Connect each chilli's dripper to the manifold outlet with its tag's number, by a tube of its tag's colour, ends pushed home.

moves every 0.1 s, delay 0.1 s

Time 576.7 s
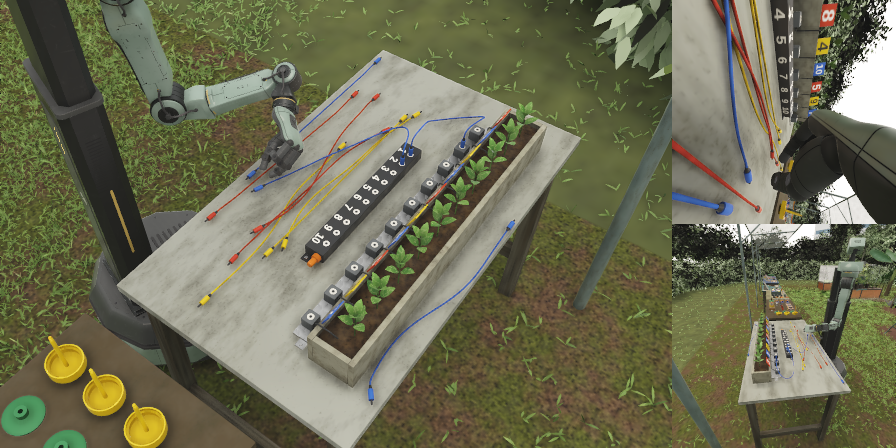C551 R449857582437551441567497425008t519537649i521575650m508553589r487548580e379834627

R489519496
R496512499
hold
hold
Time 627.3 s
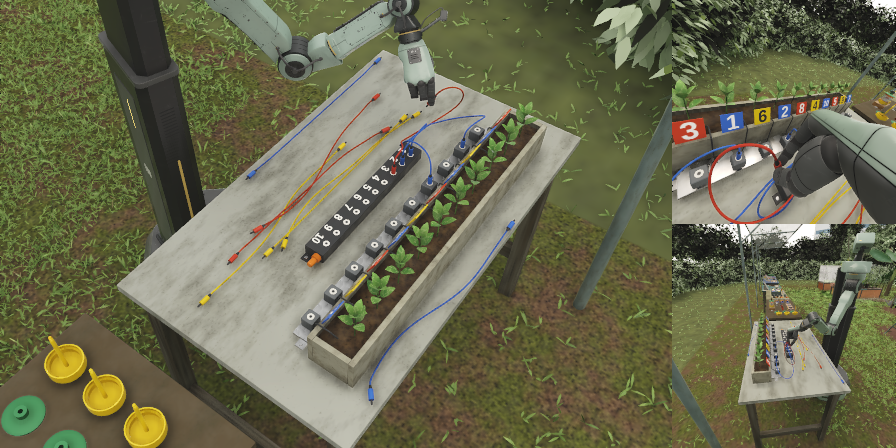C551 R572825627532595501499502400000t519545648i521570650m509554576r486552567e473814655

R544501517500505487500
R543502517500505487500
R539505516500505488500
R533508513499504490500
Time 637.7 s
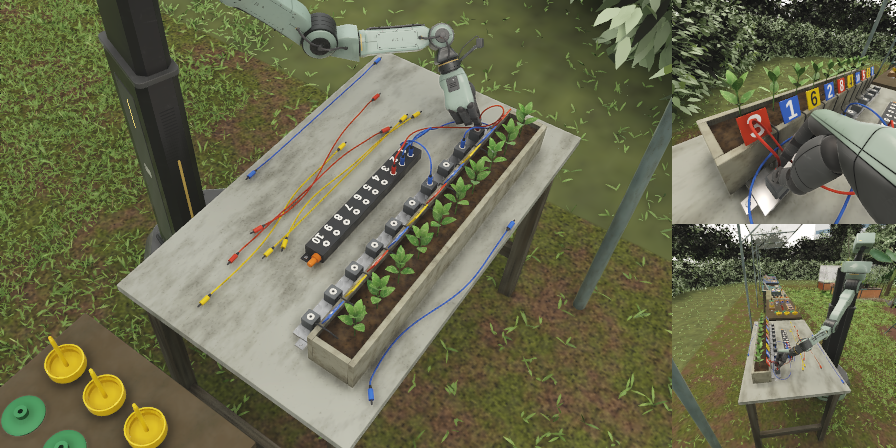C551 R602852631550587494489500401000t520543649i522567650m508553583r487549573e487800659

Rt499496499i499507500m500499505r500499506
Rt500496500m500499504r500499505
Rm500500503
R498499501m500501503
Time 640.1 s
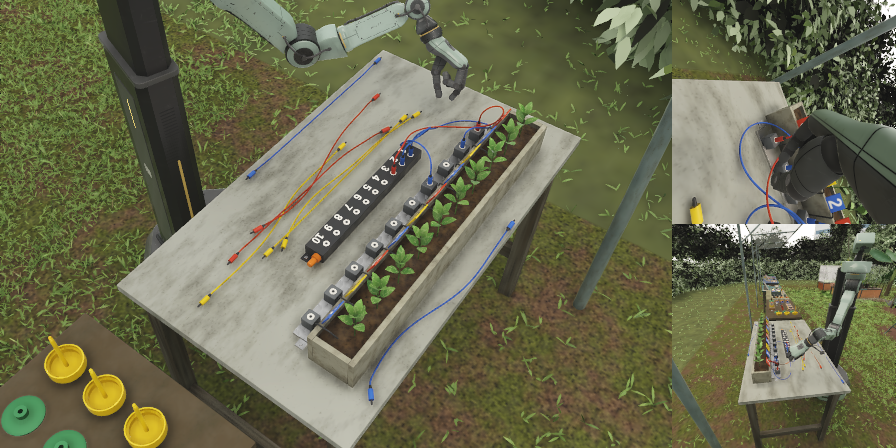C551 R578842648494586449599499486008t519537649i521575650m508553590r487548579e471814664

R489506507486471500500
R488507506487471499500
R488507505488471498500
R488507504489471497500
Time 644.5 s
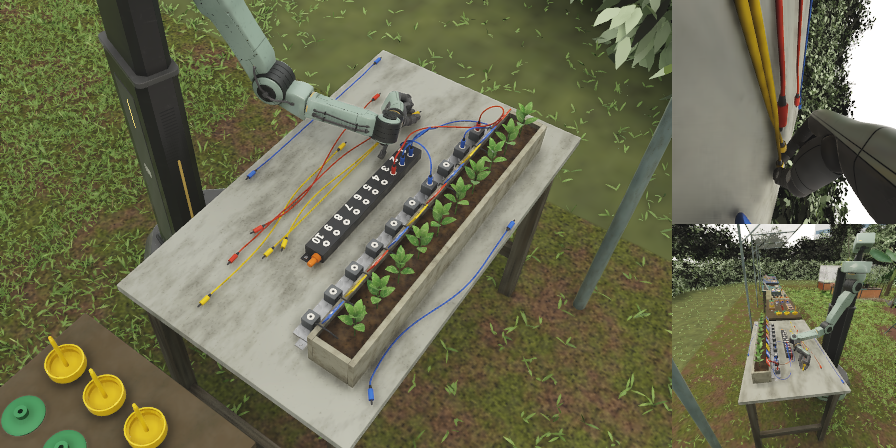C551 R559868655574551544450497587000t520545648i522572650m508553581r487549572e455823636

R500486500t500504499i501495499m500500496r500501497
R500483500t500501500i500498500m500501497r500501498
R500483500m500501500
R500486500t500502500i500497499m500500502r500501501
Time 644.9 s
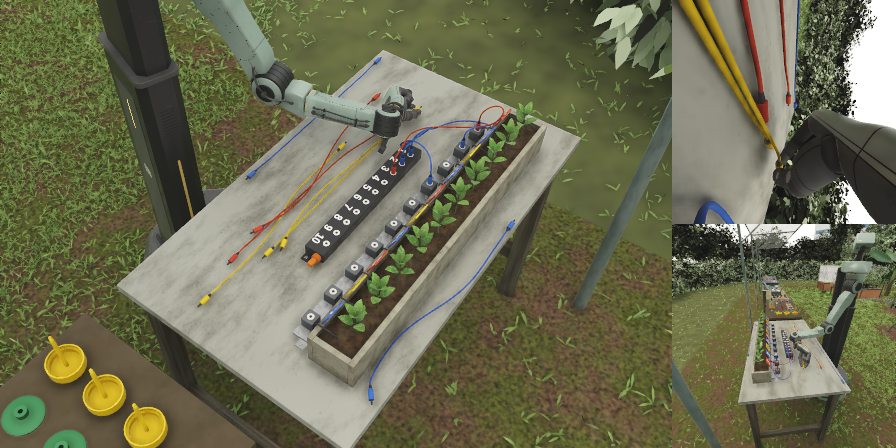C551 R559861655574551544450497587000t520544648i522572650m508554577r487550569e455823637

Ri500496499r500500502
Rt500503499m500499502
hold
Rt500504499
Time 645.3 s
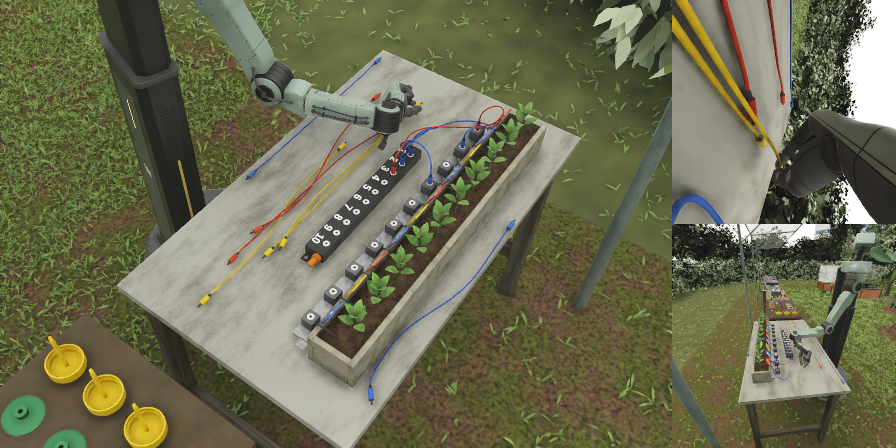C551 R559860655574551544450497587000t520544648i521572650m508553580r487550571e455823637

hold
R495495497t500504499i501495499
R487487490500501500500
R483485488500507500500t500504499m500501499r500500499
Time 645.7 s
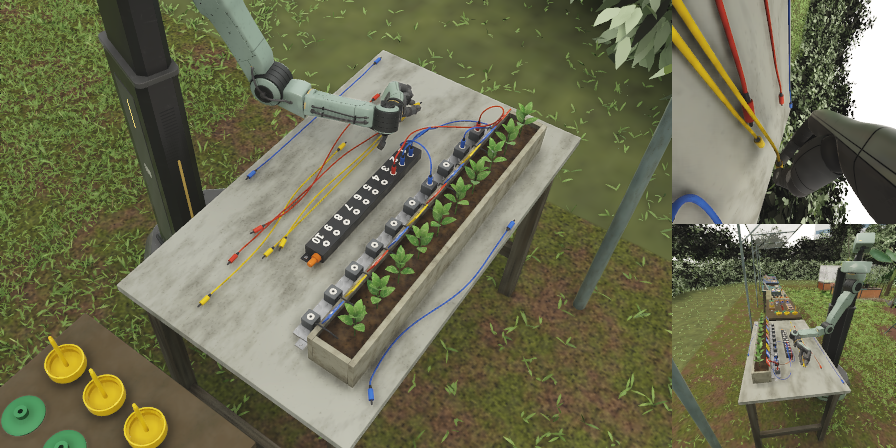C551 R556857653574551543451497587000t520544648i521572650m508553580r487550571e452824636

R484488492499515500500t500505499i501494498
R486490495499520500500t500507498i501492497m500501498r500501498
R487490496499524500500t500508498i501491497m500500498r500501498
R487489497499527500500t501510497i501491497m500500497r500501498
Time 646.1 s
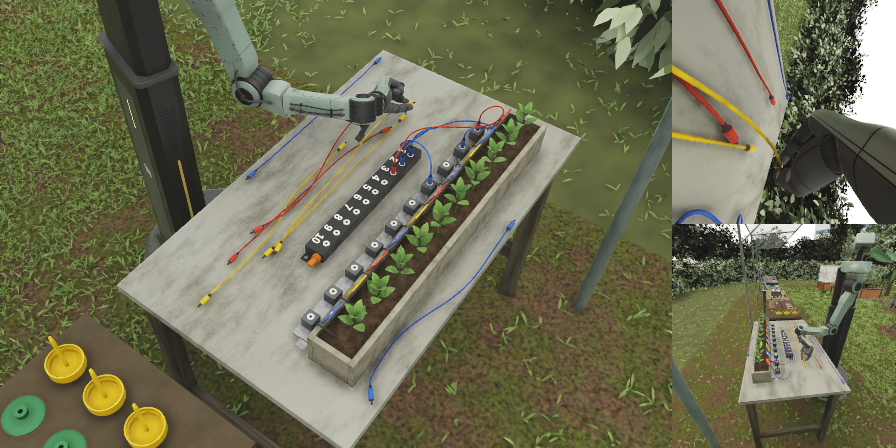C551 R550852649583552519478499598000t519544648i521571650m508554578r486551569e435831643

R487488496499529501500t501511497i502489497
R487488495499530502500t501511496r500500499
R488489495500529502500
R490491495500527502500t501511496i502488496
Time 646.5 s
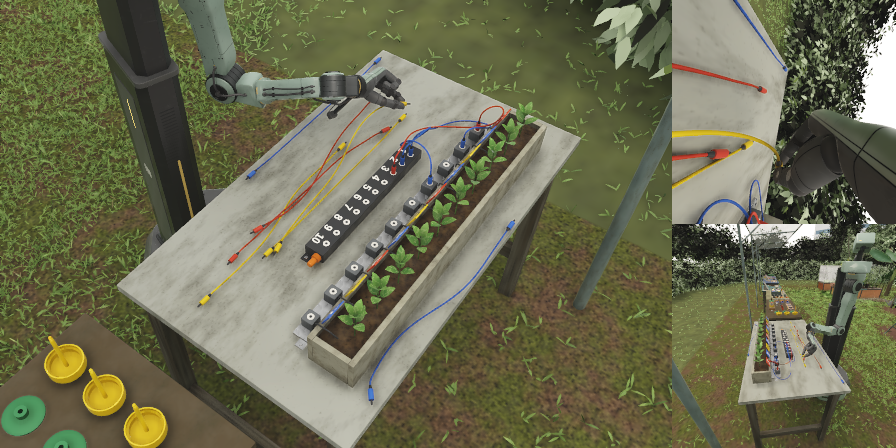C551 R545847645581555481523500597000t520546648i522572650m508554576r487551568e416835653

R492492495500525502500
R492492494500523502500
R493493493501522503500
R494494493501523503500
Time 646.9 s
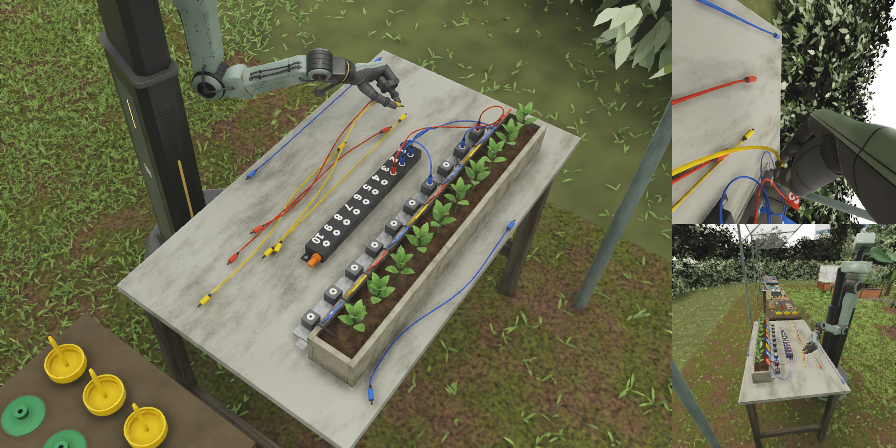C551 R540843640564559451560501580000t520546648i522571650m508554576r487551568e408835655

R494494492502523503500
R494495491503523504500
R494494489504525504500
R494495487504528504500
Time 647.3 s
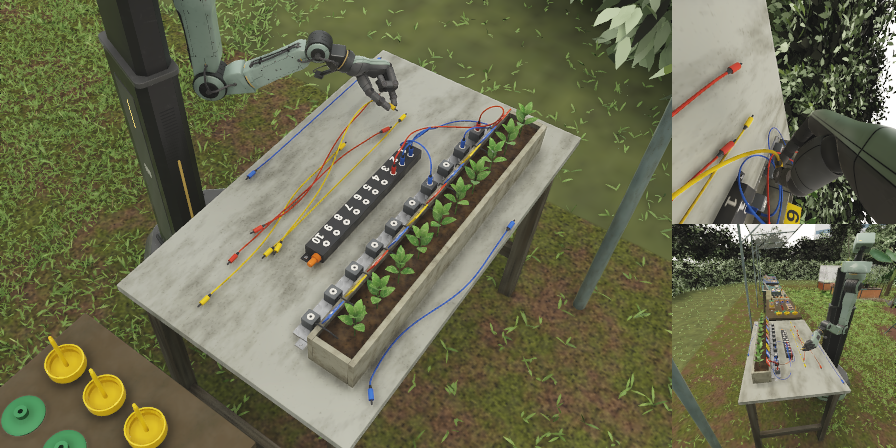C551 R536841635540565435585501553000t520546648i522571650m508554576r487551568e410835655

R494495485506529505500
R494496483507530504500
R494498482508530504500
R495498481509530503500
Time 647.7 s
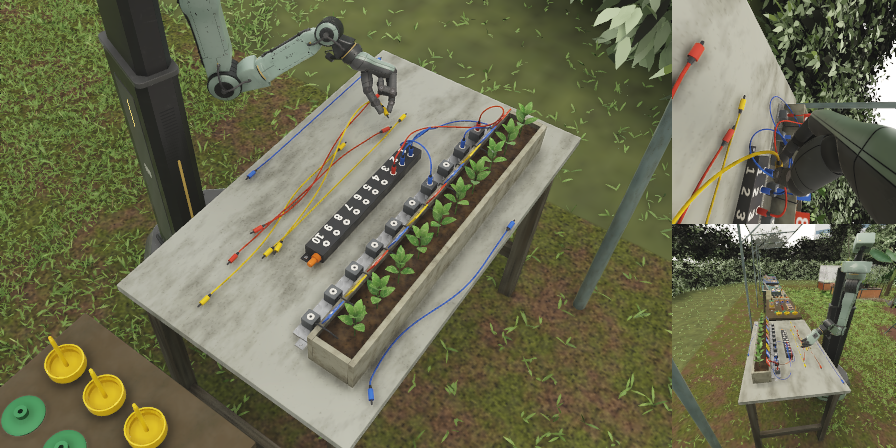C551 R532840629510573432599502517000t520546648i522571650m508554576r487551568e422834655

R495499480510530502500
R494500479511530501500
R494500478511530500500
R494500477511529499500
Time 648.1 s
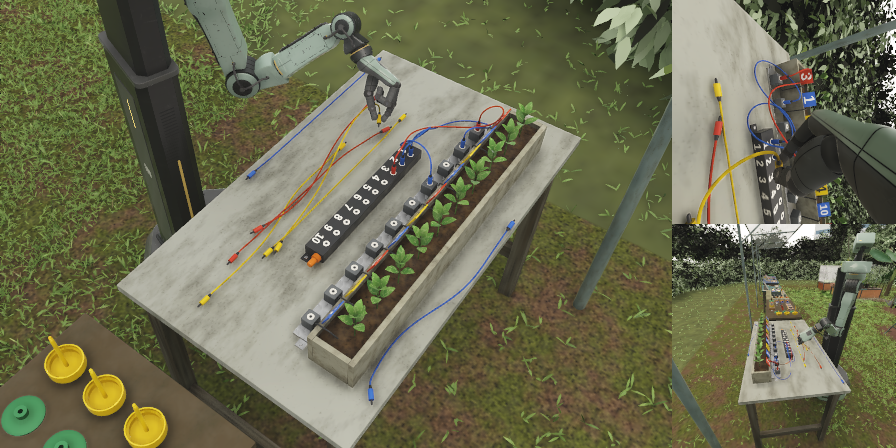C551 R528840619479584450594504467000t520546648i522571650m508554576r487551568e435832655

R493500477512529497500
R491500477512529495500
R491500478511528493500
R491499478510528492500t502509497i501489496r500501499
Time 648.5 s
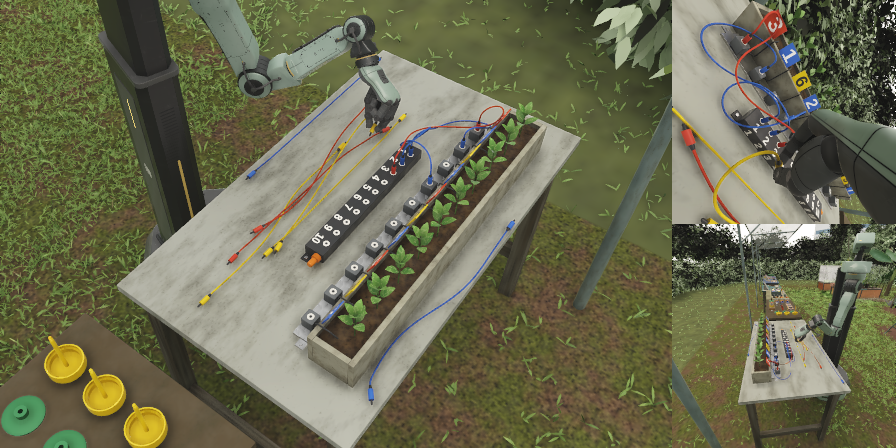C551 R524840610471593478571506430000t520546648i522571650m508554576r487551568e443829651

R490499478509527490500t502511497i501488496
R490500477508526486500t502510498i501489497
R490501478507525485500t501506498i501493498m500501499
R490501478507526485500t501504499i501495499m500500501r500499501
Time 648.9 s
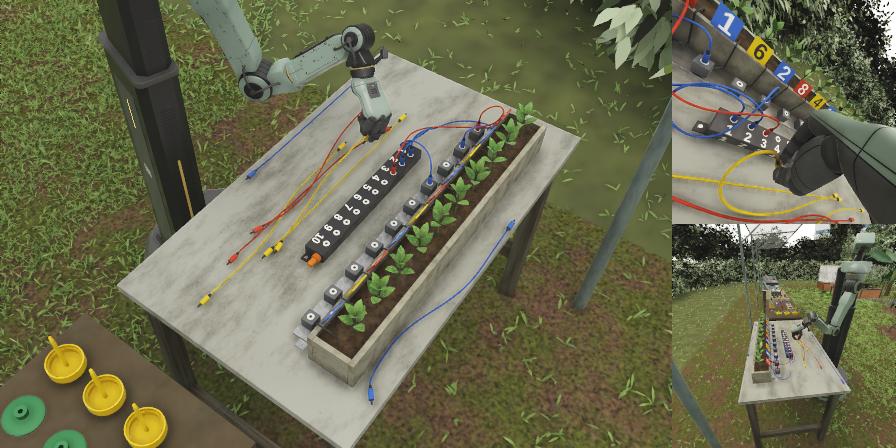C551 R520841602485599498544505410000t520545648i521572650m508554576r486552567e443829646

R493501478506526485500r500499502
R495502478505526484500m500499502
R498502479504527485500t501506498i501493498
R502502481503527486500t501507498i501492498
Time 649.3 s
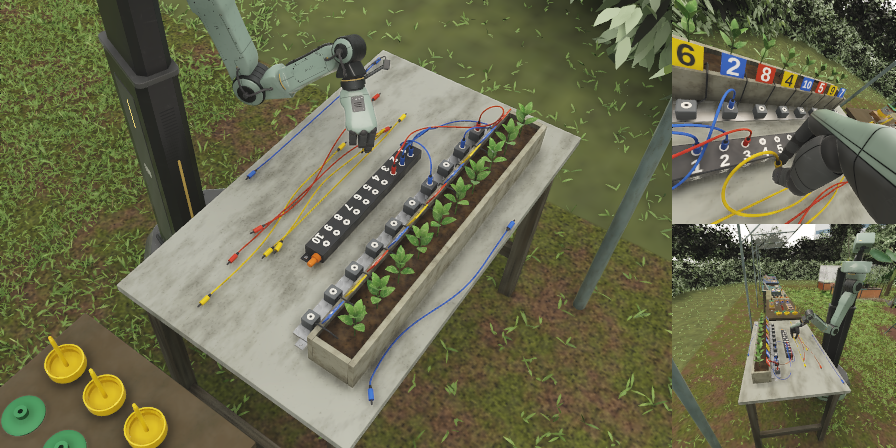C551 R519842593510599508506507400000t520545648i521572650m508553577r487551569e440830644

R506503484501526486500t501509497i501491497m500501499r500500499
R509504486498526485500t501510497i502489497
R511504489496526483500t501511496i502488496
R512505491495526483500m500500499
